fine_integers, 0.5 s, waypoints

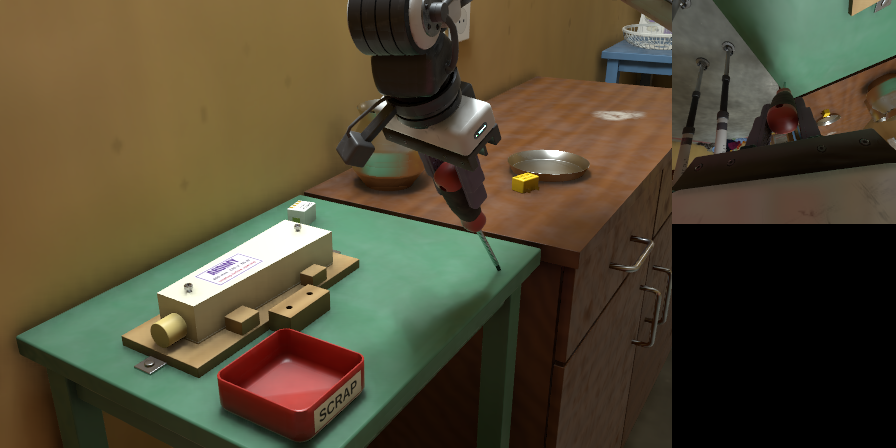R 552 116 916, -4 -53 -85, 97 -22 9, 32. Base. Camera 243 770 1179, 54 -75 -39, -82 -57 -3
55234,11554,91607,21126,16524,-5185,3170,0,0,0

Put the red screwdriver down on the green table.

57114,16256,85203,21962,17313,-4517,2143,5,10,3
